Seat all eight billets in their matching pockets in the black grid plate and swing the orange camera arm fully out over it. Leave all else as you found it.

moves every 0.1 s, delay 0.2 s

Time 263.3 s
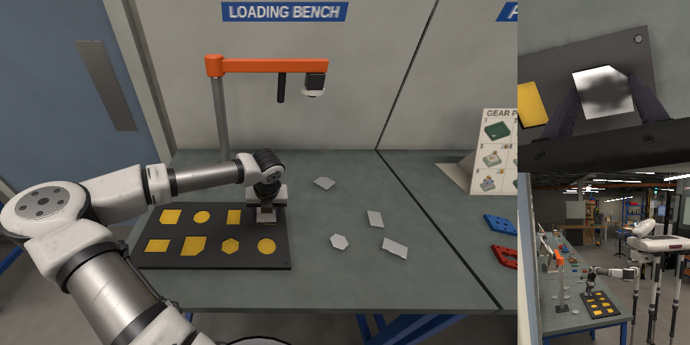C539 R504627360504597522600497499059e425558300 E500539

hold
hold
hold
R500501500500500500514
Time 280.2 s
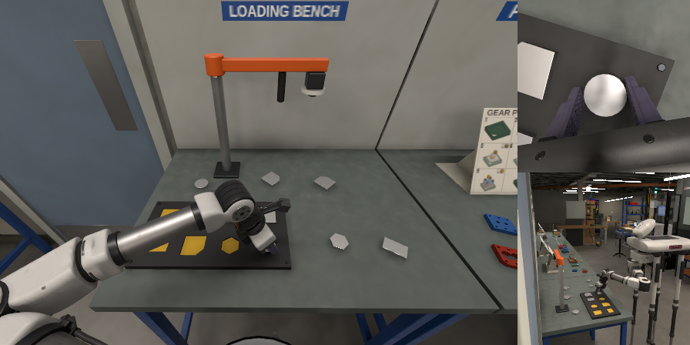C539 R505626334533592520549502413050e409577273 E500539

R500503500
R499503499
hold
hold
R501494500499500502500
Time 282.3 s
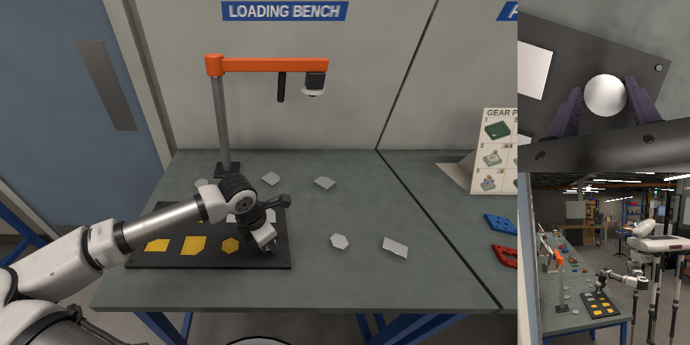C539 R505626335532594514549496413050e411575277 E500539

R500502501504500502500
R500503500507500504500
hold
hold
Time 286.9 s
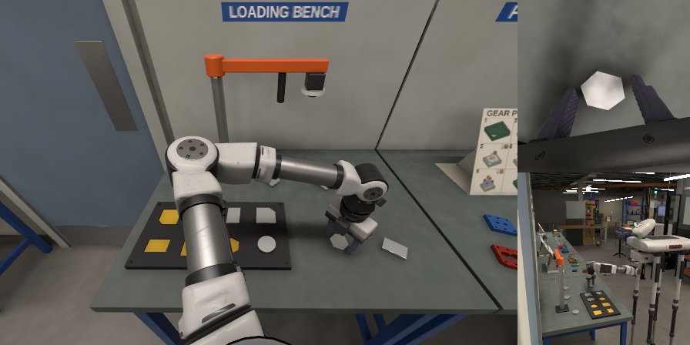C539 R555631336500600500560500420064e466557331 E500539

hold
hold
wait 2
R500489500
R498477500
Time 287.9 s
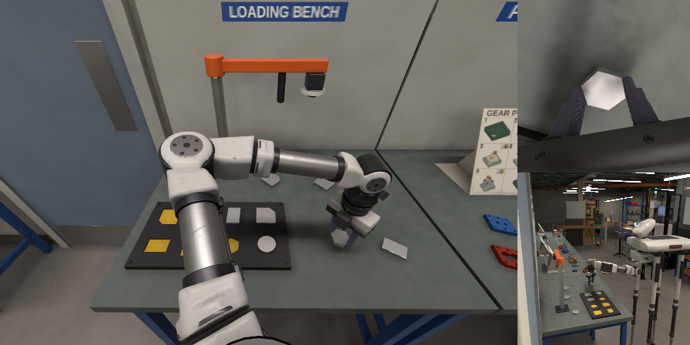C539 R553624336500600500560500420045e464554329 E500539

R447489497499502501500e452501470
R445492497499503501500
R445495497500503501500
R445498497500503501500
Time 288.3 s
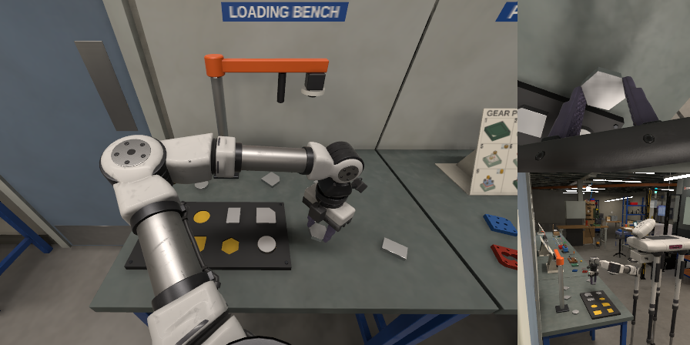C539 R535616335500600501558500419045e446551318 E500539

R445500497
R445503497499502501500
R445505497500503501500
R445507497500503500500
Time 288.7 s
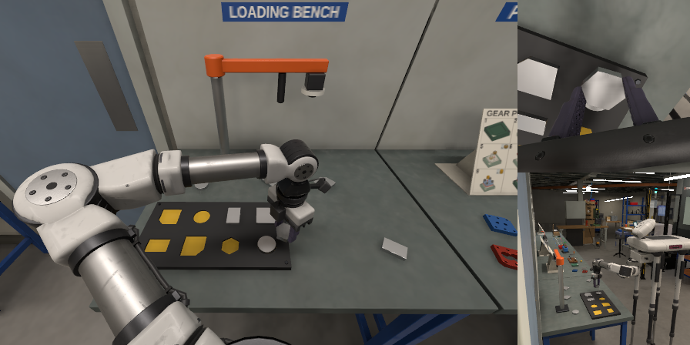C539 R512615334500600501555501416045e428554302 E500539

R446508496500503500500
R448510497500503501500
R457509497e485515465
R469507498500501501500e490512475
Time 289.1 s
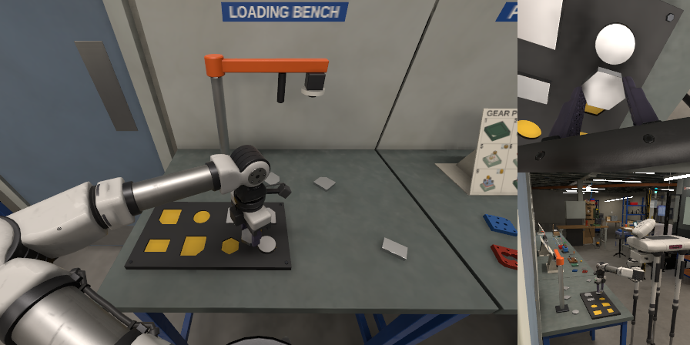C539 R489618333500600501551501414045e415559282 E500539

R484504499e495506487
R494501500e499500496
Re500500500
hold
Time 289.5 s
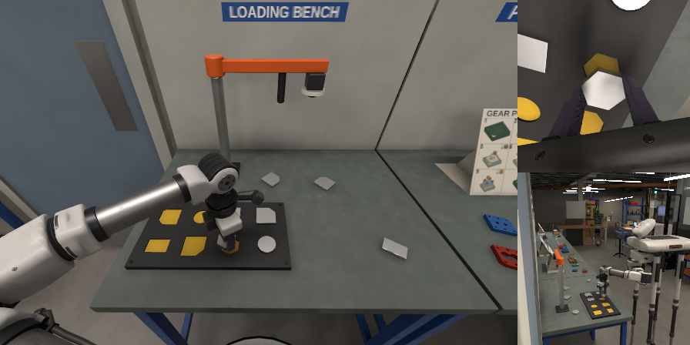C539 R476621332499600502549502413045e410564270 E500539

R502501501500500499500
R506509503502500496500
R509517504503500493500
R506517503502500494500
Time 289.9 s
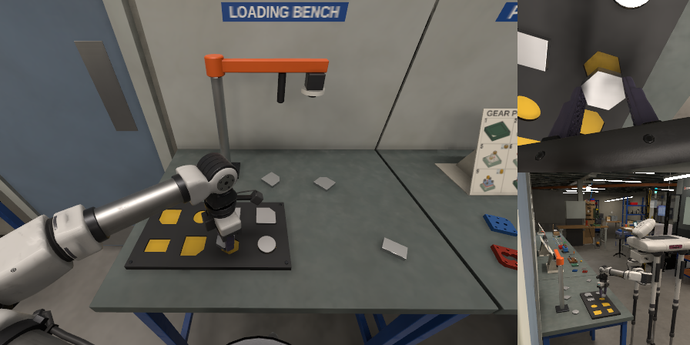C539 R476621333499600502549502413045e410564270 E500539

R502511501
R499505500
R498503499
R498503499499500503500
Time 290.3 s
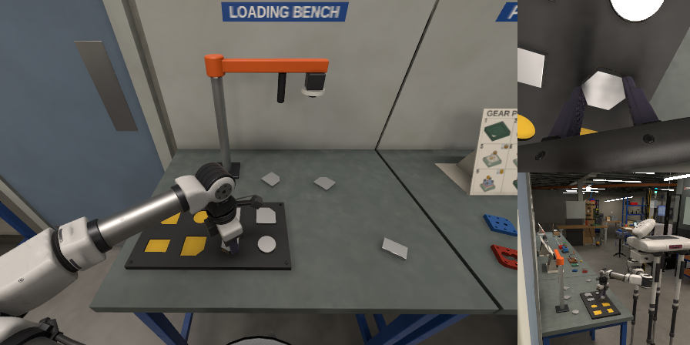C539 R478627334506600504549500413045e409570269 E500539

R500503500497500506500
R500502500497500506500
hold
hold
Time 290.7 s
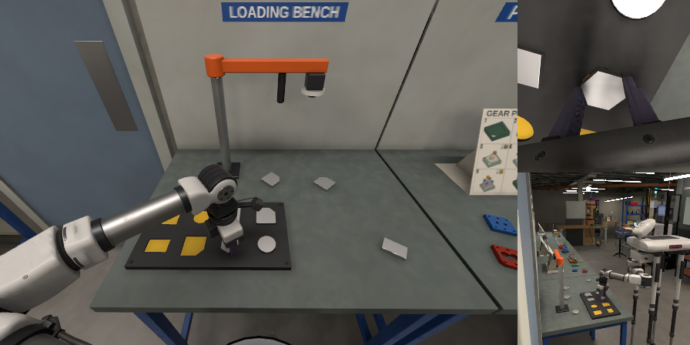C539 R478628334502600502549501413045e410568271 E500539

R500501500500500500514
hold
hold
hold
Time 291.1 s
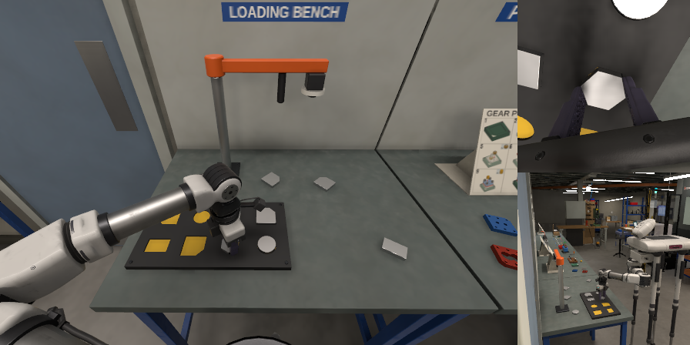C539 R478628334500600501549501413045e410567273 E500539

R501498499
R501489500
R503479500
R515477500500499500500
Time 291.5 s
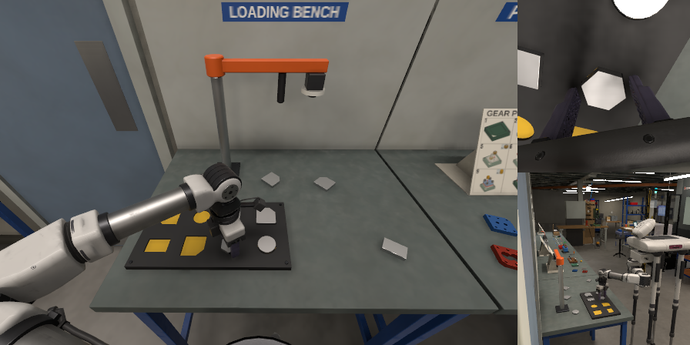C539 R478628334500600501549501413059e410567273 E500539

R530482500500497500519
R543487500500495500500
R551490500500494500500
R554493500500494500500
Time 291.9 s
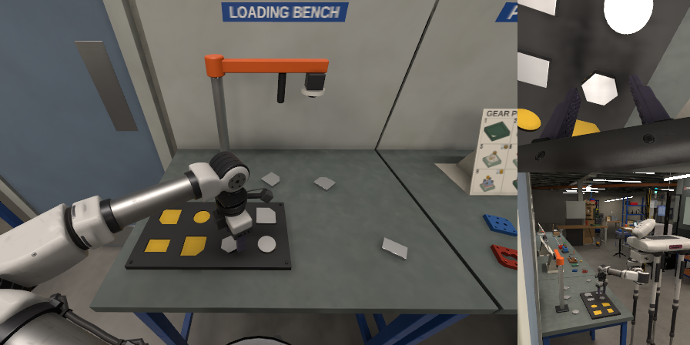C539 R484620333500600501551501414059e413562278 E500539

R555494500500494499500
R555495500500494499500
R555496500500494499500
R555498500500494500500
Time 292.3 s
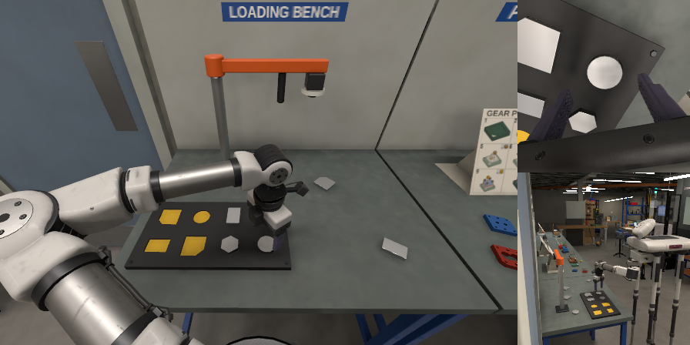C539 R505617333499600501558501419078e423556296 E500539

R555499500500494500500
R555499500501495499500
R555500500501495499500
R554501500500494499500
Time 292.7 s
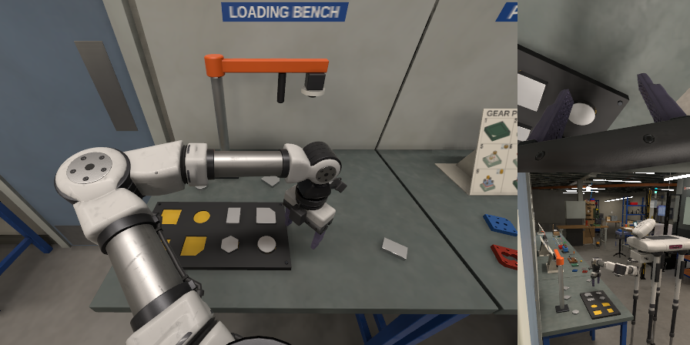C539 R528616333499600500565501424078e441551313 E500539

R555502500500494499500
R555504500500494499500
R555505499501494500500
R554505499501494500500
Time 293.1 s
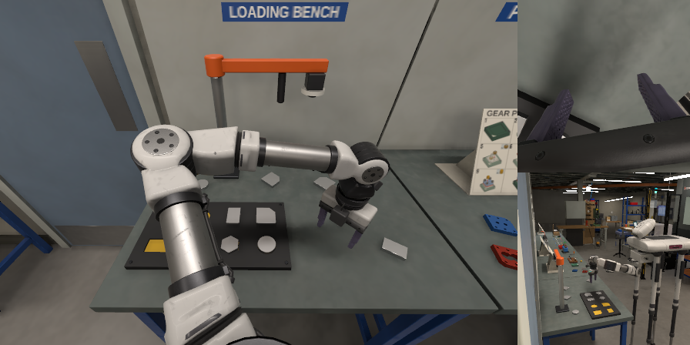C539 R551616333500600500571500430078e461549326 E500539

R554506500500495499500
R554507500500494499500
R553507500500494499500
R544506500501495499500
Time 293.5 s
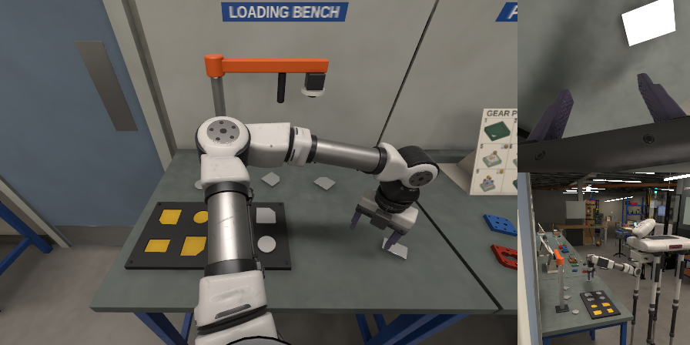C539 R573618332499600500577500436078e484549333 E500539

R531505500501497499500
R516503500
hold
R500500501500500500500
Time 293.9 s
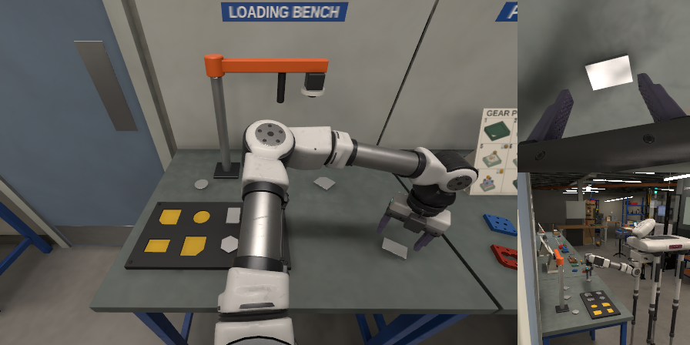C539 R591621332500600500581500441078e502551334 E500539

hold
hold
R499511498500499500500
R498522497500498500500
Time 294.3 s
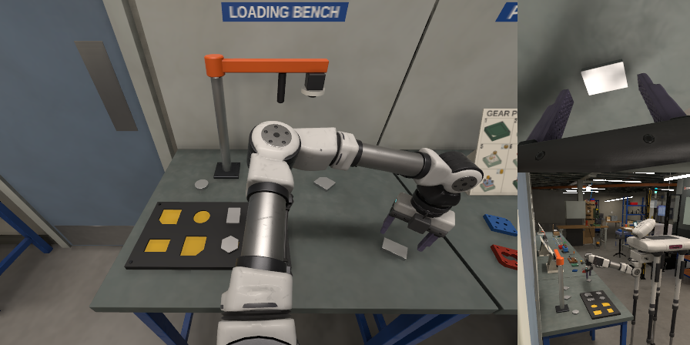C539 R593621332500600500581500442078e503552334 E500539

R499526498
R500521499
R500512499
R500504500
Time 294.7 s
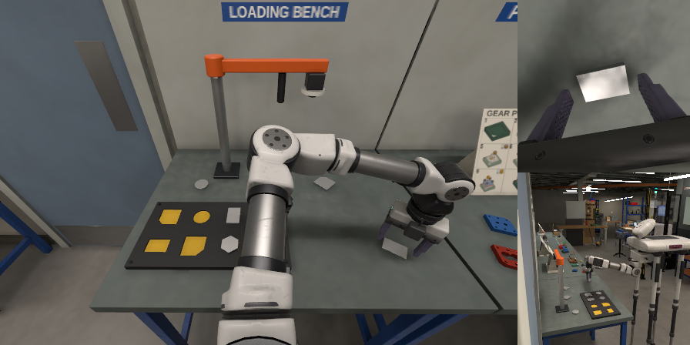C539 R593628331500600500582500443078e503555335 E500539

hold
R500500500500500500471
hold
R500500500
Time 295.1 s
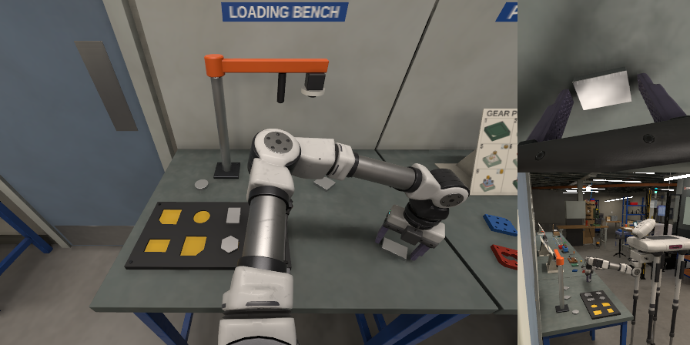C539 R593631331500600500582500443078e504556335 E500539

hold
hold
hold
hold
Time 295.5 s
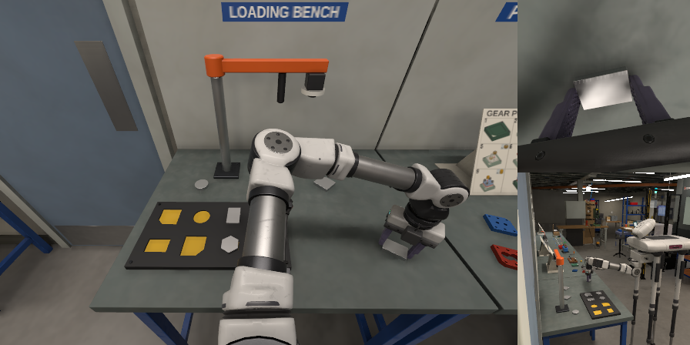C539 R593631331500600500582500443059e504556335 E500539

hold
R500488500
R498477500
R486472500500498500500
R471476500500497500500
R457481500500496500500
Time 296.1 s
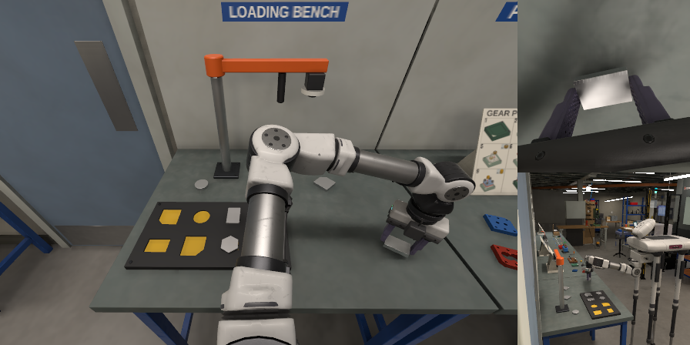C539 R592625331500600500582500443059e503554335 E500539

R449487499500495500500e448500496
R444492499499494500500e443512496
R443494500499494500500e443509491
R443495500499494501500e443499484
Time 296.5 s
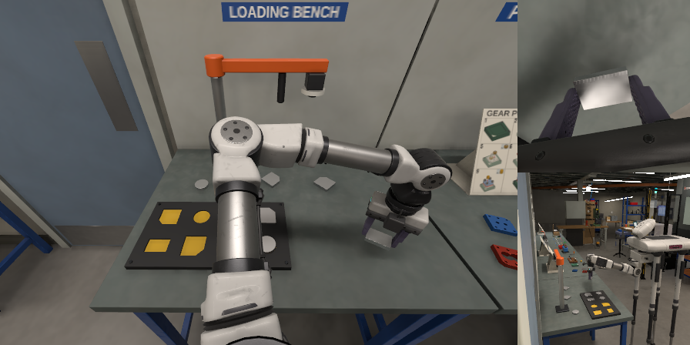C539 R574618331501600501586500449059e487549333 E500539

R443495499500494501500e446497479
R443496499500494501500
R443497500500494501500
R443498500499494500500
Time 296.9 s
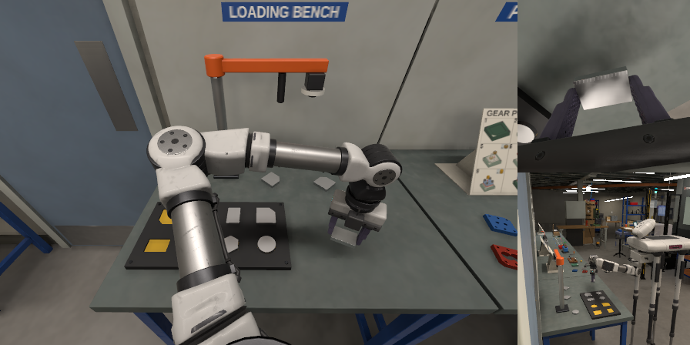C539 R550616331500600501590500456059e463551327 E500539

R443498499499494500500
R443498499499494501500
R443498500500494501500
R443499500500494500500e459510455
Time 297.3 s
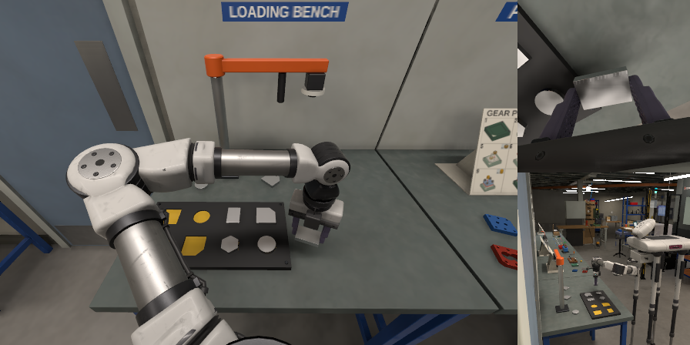C539 R527615331500600500593500464059e441551314 E500539

R443501499500494500500
R443501499500494501500
R443502500499494501500
R443502500499494501500
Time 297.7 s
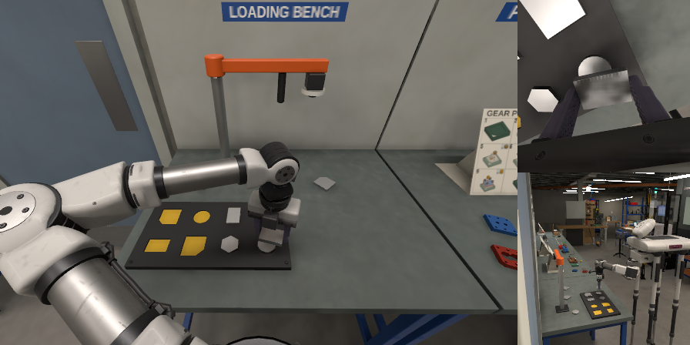C539 R503615331501600500596500472059e423554295 E500539

R443503500500494500500e481502449
R443503499500494500500
R443503499500494501500
R444504500500494501500
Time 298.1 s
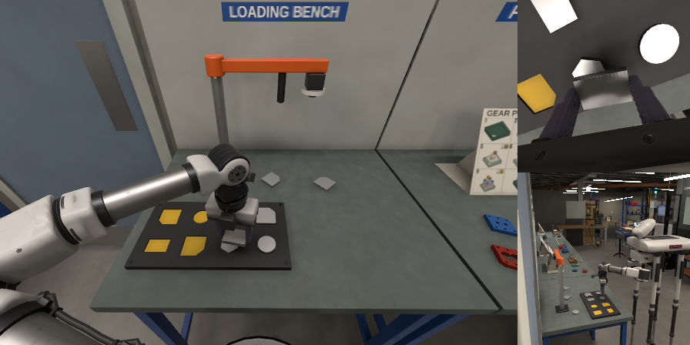C539 R480616332500600500598500480059e413557274 E500539

R444505500500494500500
R444505499500494500500
R443506499500495501500
R443506500500495501500
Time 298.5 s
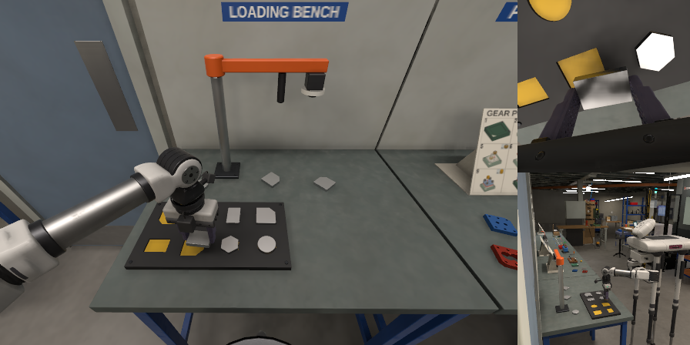C539 R456618332500600500599500489059e408560257 E500539

R446506500500494500500
R455505500500495500500
R467503500500496501500
R483502500
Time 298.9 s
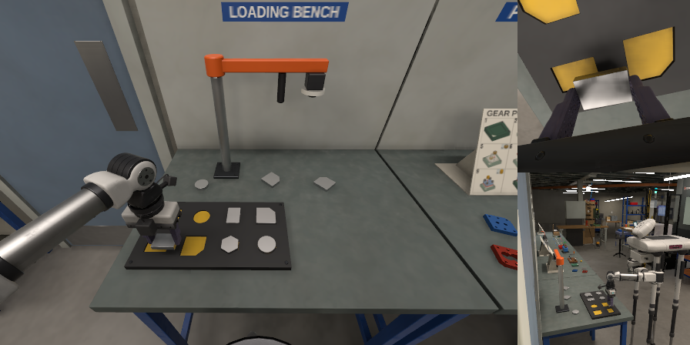C539 R433620332500600500600500497059e407563246 E500539

hold
hold
hold
hold
R500508506502501498500
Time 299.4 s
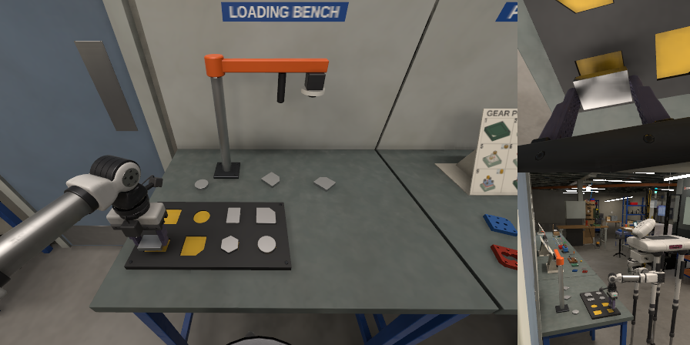C539 R427621332499600500600501499059e407564243 E500539

R501516511505501497500
R501517509
R500510503
R498505499
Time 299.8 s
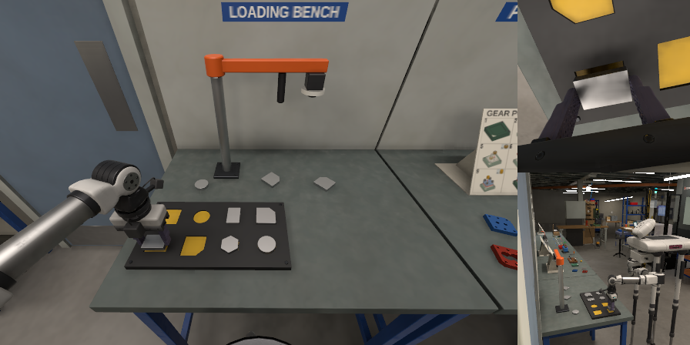C539 R427625335502600504600498498059e407567244 E500539

R498502498
R499502499498500502500
R500502500496500504500
R500502501496500503500
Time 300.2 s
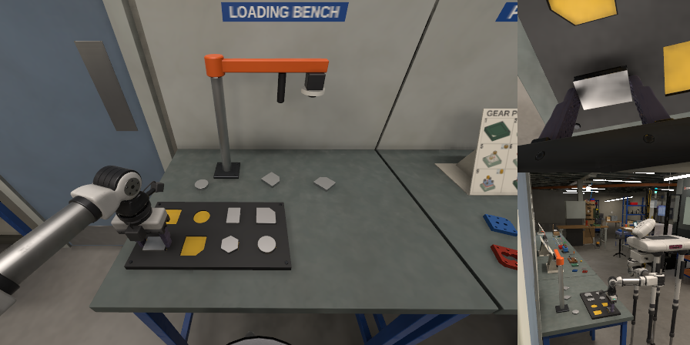C539 R427627334502600505600498498059e407569243 E500539

hold
R500500500
hold
hold
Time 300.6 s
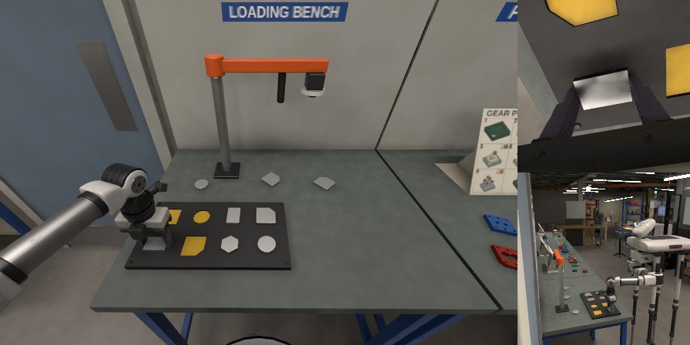C539 R427628335499600500600501498059e407567246 E500539

hold
R501501499
hold
hold
hold
R500501500500500500514
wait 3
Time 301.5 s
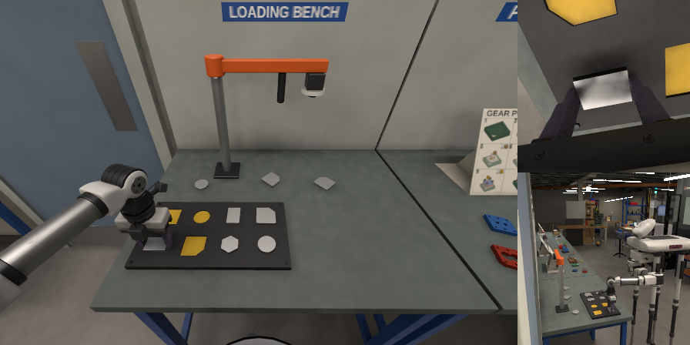C539 R427628334499600501600501498059e407567246 E500539

hold
hold
R500494500
R500483500e501495501
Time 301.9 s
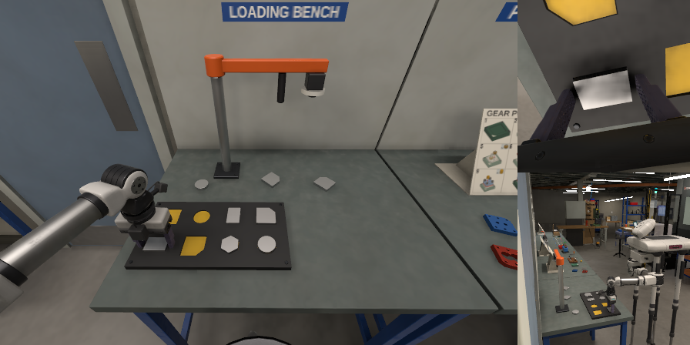C539 R427628334499600501600501498073e407567246 E500539

R507477506500502500500
R519479516501505500500
R531484527502508500505
R539488534502510500500
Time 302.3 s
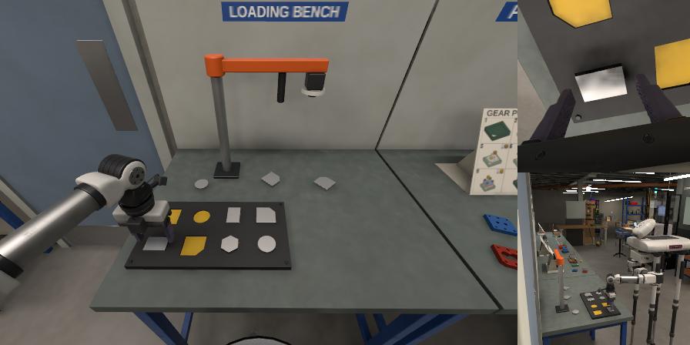C539 R429621336499600501600501497073e407565247 E500539

R543491537502512499500
R544493539503512499500
R544495539503512499500
R544496538503512499500
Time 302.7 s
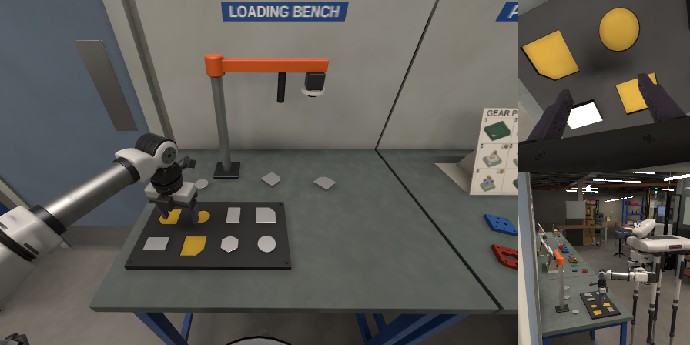C539 R445617350500600504598501482078e409562262 E500539

R545497538503512499500
R545498539503512499500
R545499539503512499500
R544501539503512499500
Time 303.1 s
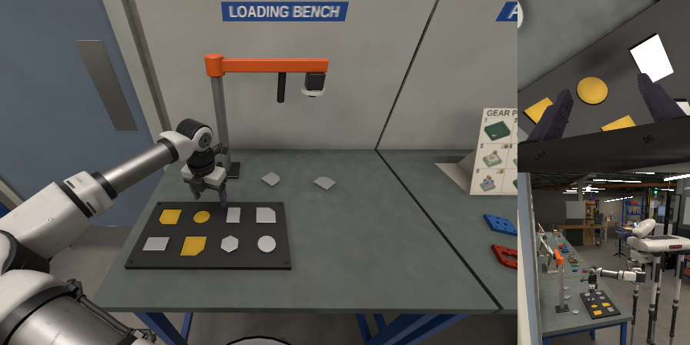C539 R464615365502600507594501465078e414562281 E500539

R544503538503512498500
R545504538502511498500
R545505538502511498500
R545506538503512498500
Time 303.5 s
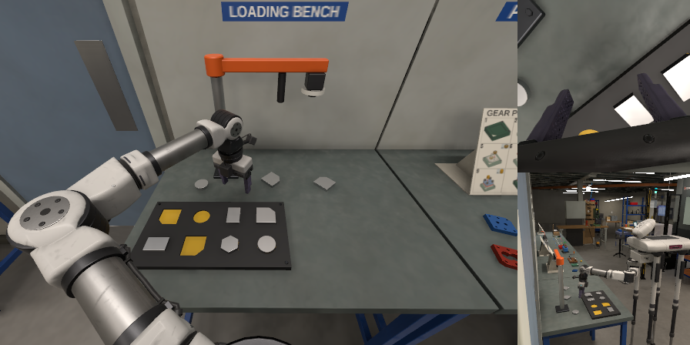C539 R482616381506599510586500450078e424563300 E500539

R544507538503512498500
R544507538503512499500
R539507534502510499500
R531506527502508498500
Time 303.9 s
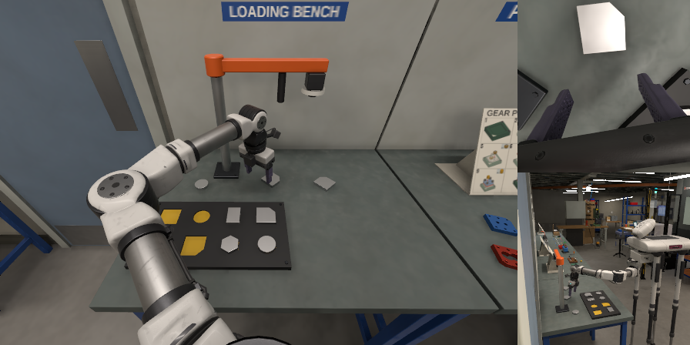C539 R501618397510599511577500436078e438566316 E500539

R519504517501505499500
hold
R501500502
hold
